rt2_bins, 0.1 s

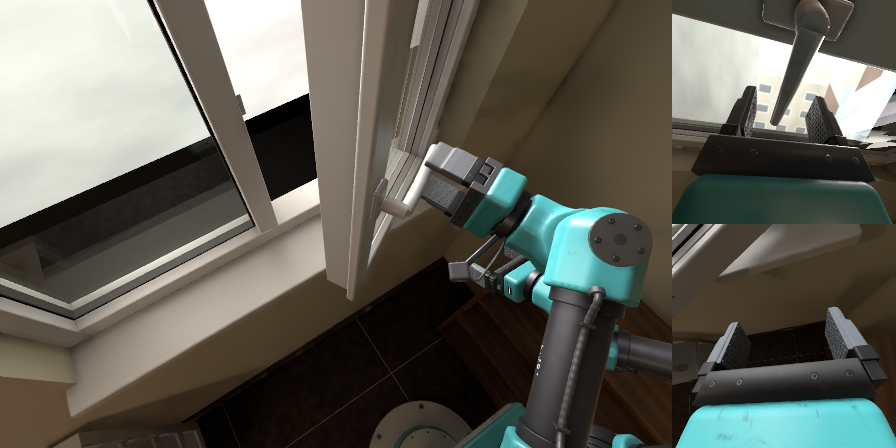R 477 -210 1257, 81 1 -59, -3 -100 -6, 94. L 582 -42 1568, 92 39 1, -3 4 100, 62. Camera 408 215 1957, 40 -24 -88, -52 -85 -1

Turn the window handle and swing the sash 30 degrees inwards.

0 128 128 128 128 128 128 0 111 123 129 128 128 128 65
